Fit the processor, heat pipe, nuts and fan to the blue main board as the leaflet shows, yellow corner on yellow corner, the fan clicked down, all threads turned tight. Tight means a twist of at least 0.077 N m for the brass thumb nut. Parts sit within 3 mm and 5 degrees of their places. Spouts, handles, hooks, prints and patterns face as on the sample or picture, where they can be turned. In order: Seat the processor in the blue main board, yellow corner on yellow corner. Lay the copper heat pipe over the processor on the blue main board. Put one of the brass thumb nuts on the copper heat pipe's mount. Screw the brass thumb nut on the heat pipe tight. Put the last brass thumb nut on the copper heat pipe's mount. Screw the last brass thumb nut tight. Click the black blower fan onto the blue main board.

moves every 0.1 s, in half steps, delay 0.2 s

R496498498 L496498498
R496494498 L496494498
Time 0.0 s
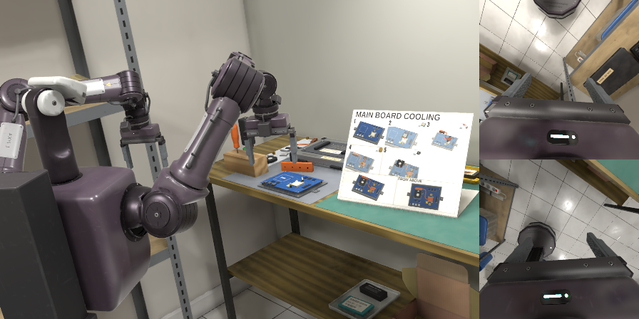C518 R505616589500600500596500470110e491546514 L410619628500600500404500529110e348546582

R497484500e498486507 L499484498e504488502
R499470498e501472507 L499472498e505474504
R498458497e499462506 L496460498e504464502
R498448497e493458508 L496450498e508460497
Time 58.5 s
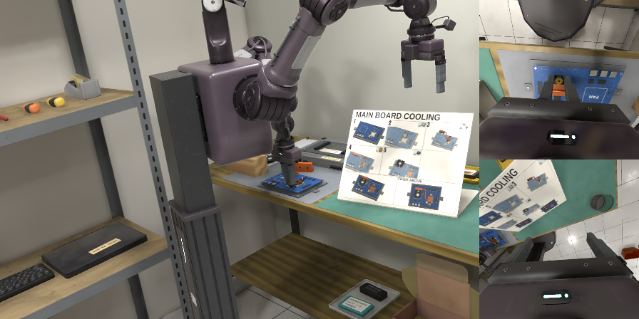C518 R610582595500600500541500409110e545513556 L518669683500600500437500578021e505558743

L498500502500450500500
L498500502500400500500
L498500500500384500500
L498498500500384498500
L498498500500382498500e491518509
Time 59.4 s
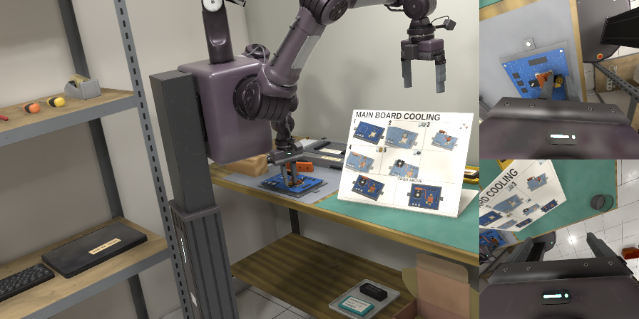C518 R610582595500600500541500409110e545513556 L518669683500600500423500436021e502567746

L498498500500382500500
L498500500500382498500
L498500500500382498500e494516504
L498500500500382500500
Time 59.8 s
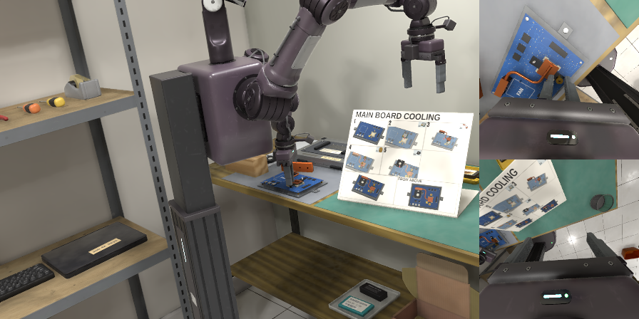C518 R610582595500600500541500409110e545513556 L518669683500600500502500400021e500571748

L498498500500382500500
L498498500500382500500e496512502
L498500500500382500500
L498500500500382500500e504492502
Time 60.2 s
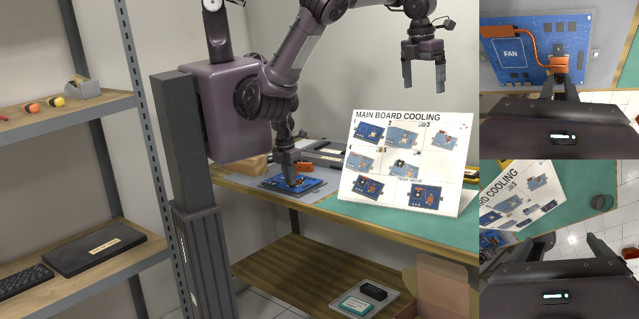C518 R610582596500600500541500409110e545513556 L518669683500600500572500430021e499574748

L496498500500382498500e504488498
L498498500500382498500
L498500500498382500490e492512503
L498500502500382500500e504492500
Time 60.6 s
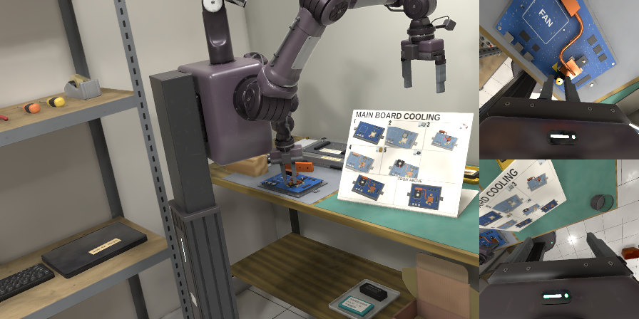C518 R610582595500600500541500409110e545513556 L518669683500600500597500523021e499574748

L498498502500398500500e506484498
L498498500500478500500
L500500500500562500496
L500500500500602500500
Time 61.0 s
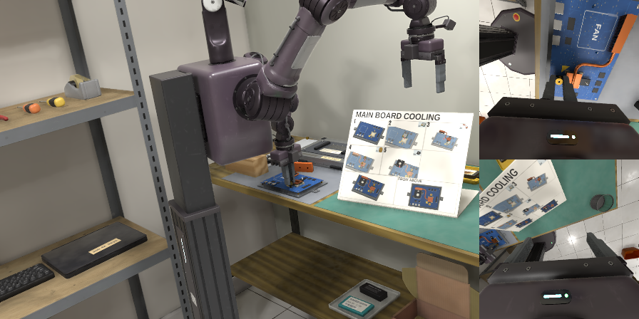C518 R610582595500600500541500409110e545513556 L517669683500600500581500559014e500572748

L498498500500610500496e508480495
L498498500500612500500
L498498498500612500500
L498498500500612500500
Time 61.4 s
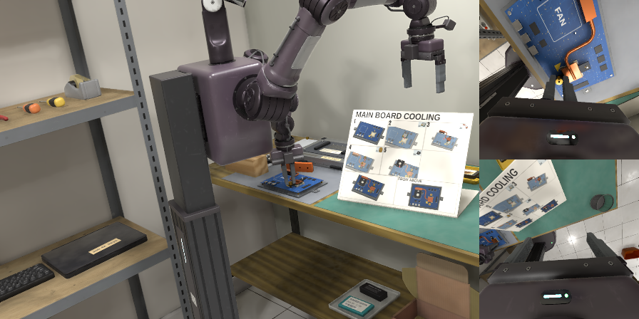C518 R610582596500600500541500409110e545513556 L518669683500600500600500491014e501569747

L496498500500610500500
L496498500500610500500
L496498500500612500500
L496498500500612500500
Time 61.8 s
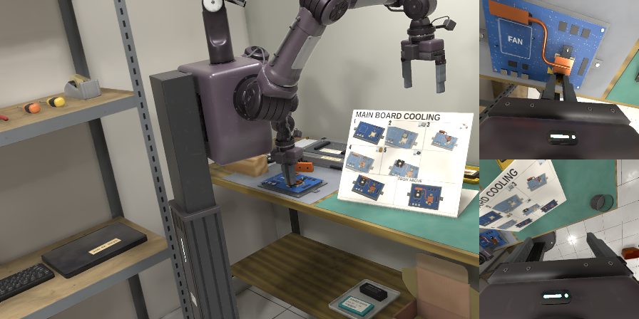C518 R610582595500600500541500409110e545513556 L518669683500600500551500414014e502567747

L496498500500610500500
L496498502500610500500e507478492
L496498502500610500500
L496498502502612500500
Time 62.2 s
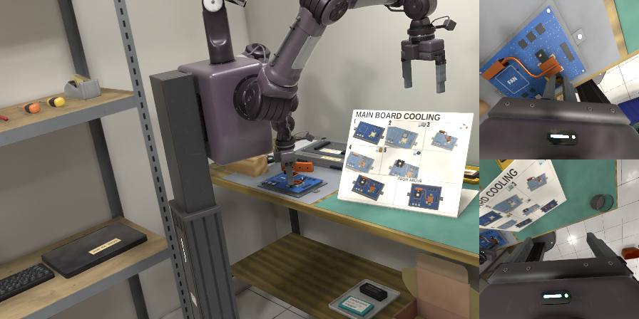C518 R610582595500600500541500409110e545513556 L518669683500600500470500405014e503563745

L496498502502612500500
L496498504500610500500
L496498504500610500500
L496498504502612500500e498504504
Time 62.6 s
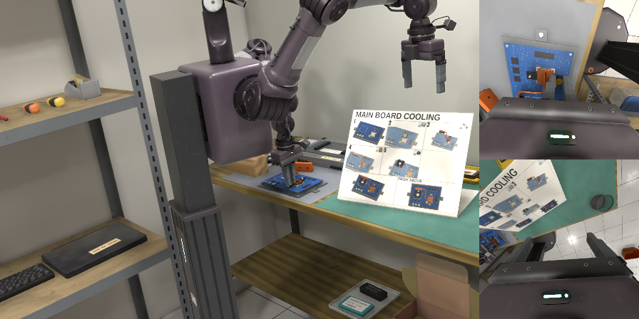C518 R610582595500600500541500409110e545513556 L518669682500600500414500449014e505560744

L498498504502610500500
L498498504500610500500
L498498504500604500500
L498498504502564500500
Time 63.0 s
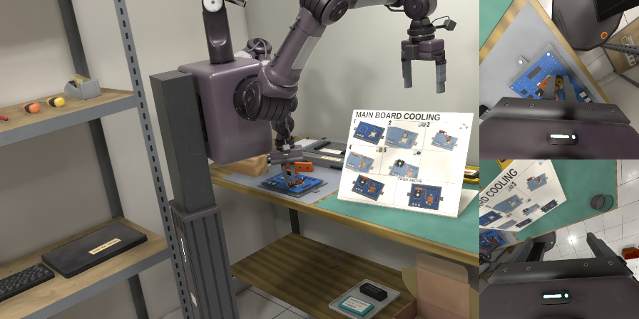C518 R610582595500600500541500409110e545513556 L518669682500600499408500539014e505559743

L498498504502522498500
hold
hold
L500498504500530500500
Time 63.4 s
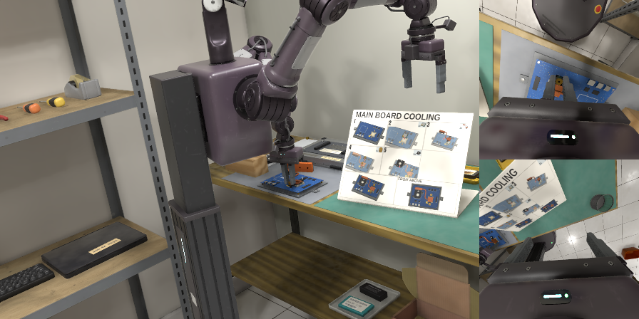C518 R610582595500600500541500409110e545513556 L517669682500600500417500556014e505558743

L500498504500554500500
L500498504500540500500
hold
L500498502502502498500
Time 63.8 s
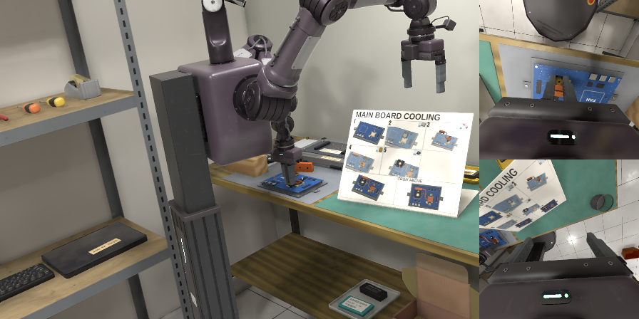C518 R610582595500600500541500409110e545513556 L517669682499600499435500576014e506557742

hold
hold
L500498502500530500500
L500498502500554500500
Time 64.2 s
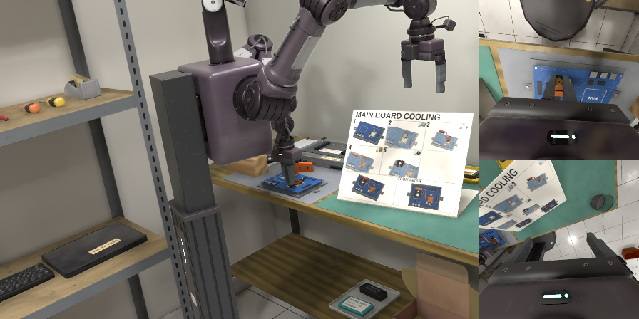C518 R610582595500600500541500409110e545513556 L517669682500600500435500576014e506557742

L498498502500540500500
hold
hold
hold
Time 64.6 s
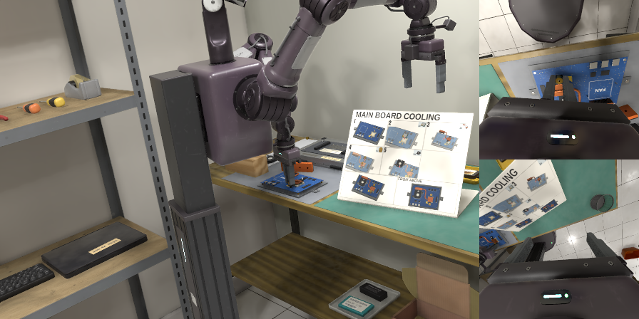C518 R610582595500600500541500409110e545513556 L518669683500600500457500590014e506556741

L496498502500500500510
L496498502500500500508
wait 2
L498498500
hold
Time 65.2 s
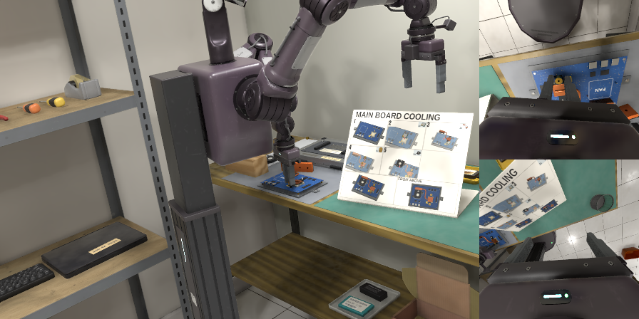C518 R610582595500600500541500409110e545513556 L517669683500600500457500590022e506556741

L500500500500492498500
L498500500500456498500
L498500500500416500500
L498500500500398500500
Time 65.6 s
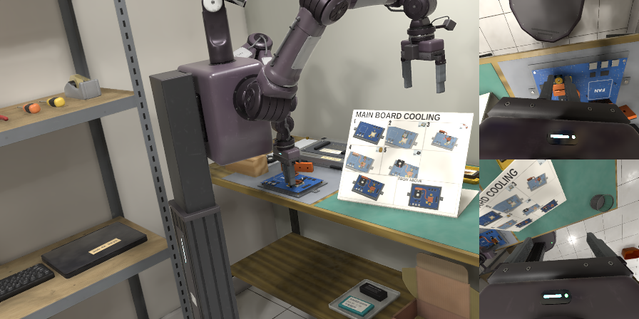C518 R610582595500600500541500409110e545513556 L518669683500600500445500583022e506557742

L498498500500394500500
L498498500500394500500e493514510
L498500500500394500500
L498500500500392500500
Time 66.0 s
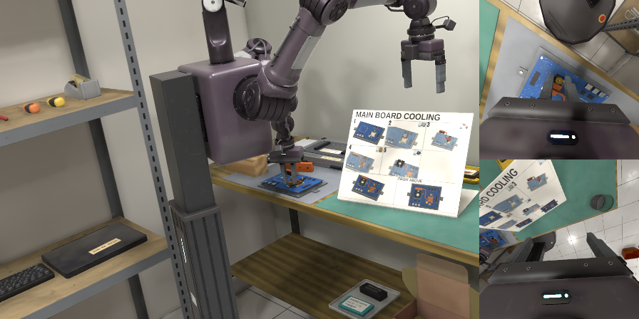C518 R610582596500600500541500409110e545513556 L518669683500600500402500520022e504561744

L498500502500392500500
L498500502500394498500e494514506
L498498500500394498500
L496498498500394500500
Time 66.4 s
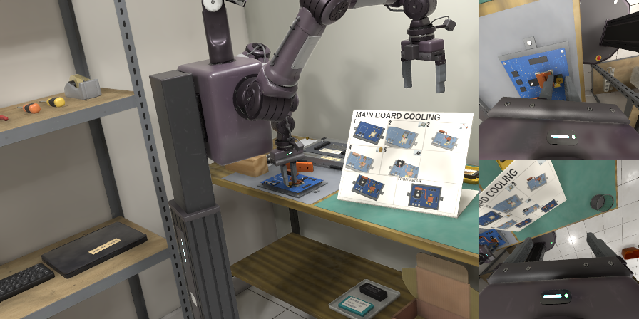C518 R610582596500600500541500409110e545513556 L518669683500600500418500443022e503565746

L496500500500394500500
L498500500500394500500e496514504
L498498500500394500489
L498498500500394498500
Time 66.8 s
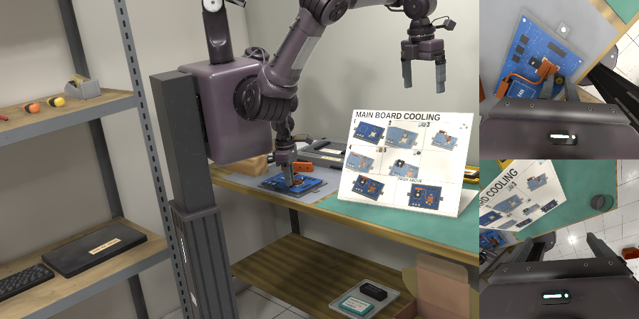C518 R610582595500600500541500409110e545513556 L518669683500600500484500401022e501568747

L498500500500410498500
L498500502500488500500e502500500
L498500502500572500500
L498500502500610500500
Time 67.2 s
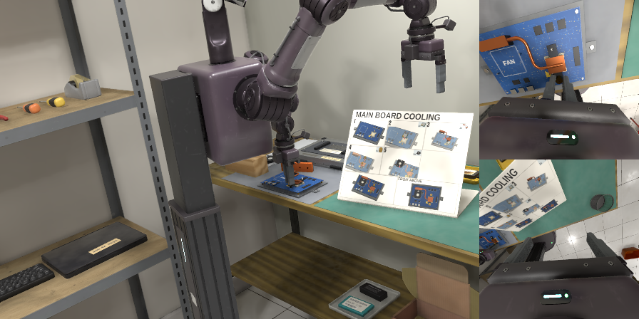C518 R610582595500600500541500409110e545513556 L518669683500600500534500406013e500571748

L496500502500618500497e509480493
L496500502500620500505
L498500502500620500500
L498498502502618500500
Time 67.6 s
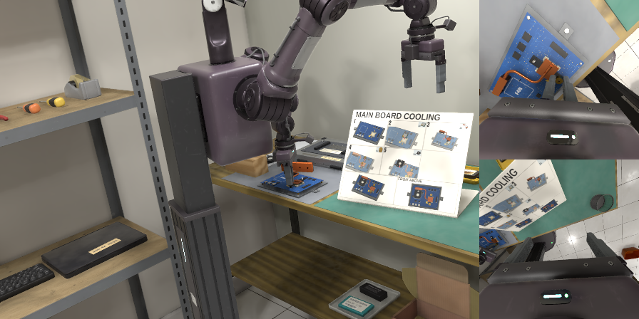C518 R610582595500600500541500409110e545513556 L518669683500600500451500413014e502567747

L498498500502618500500e511476493
L500498500500620500500
L498498500500620500500
L498498500500620500500e507478492
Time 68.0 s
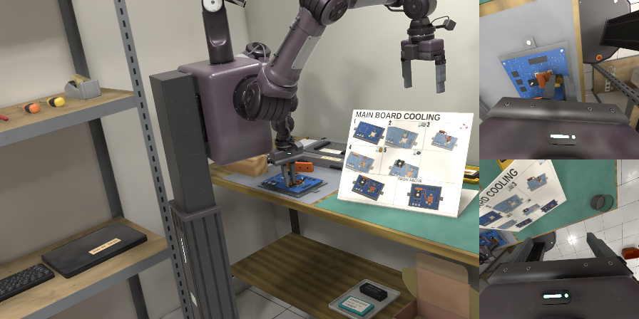C518 R610582596500600500541500409110e545513556 L518669683500600500400500495014e504563745

L498498500500612500500
L498498500500570500500
L496498500500526500500
hold
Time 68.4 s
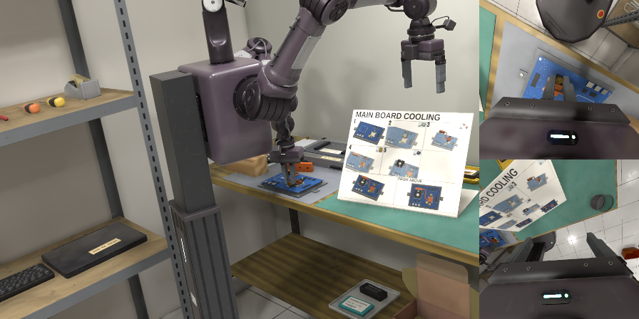C518 R610582595500600500541500409110e545513556 L518669683500600500417500555014e505559743

hold
L496500500500530500500
L496500500500554500500
L498500502500540500500e502488496
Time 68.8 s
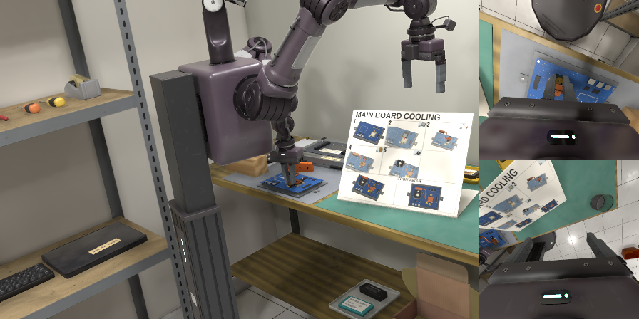C518 R610582595500600500541500409110e545513556 L518669683500600500423500563014e505559743

L498498502
hold
hold
L498498502500500500510
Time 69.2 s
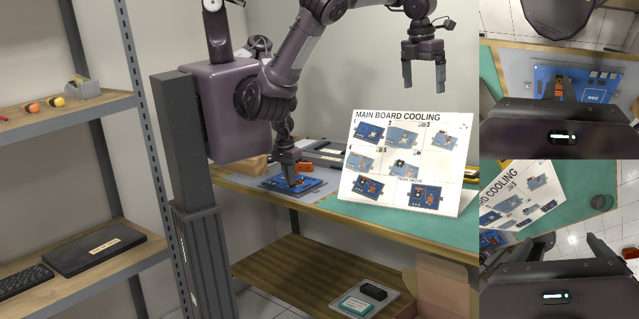C518 R610582595500600500541500409110e545513556 L518669683500600500435500576013e506557742

L498498502500500500509
hold
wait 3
L498500500
hold
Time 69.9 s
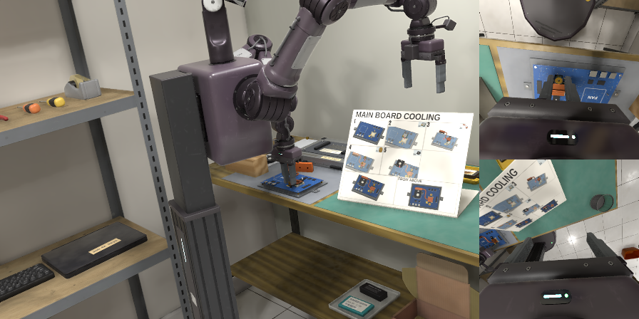C518 R610582596500600500541500409110e545513556 L518669683500600500435500576022e506557742

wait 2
L498488500
L500474502
L507458509500498500500
L519446521500492502503
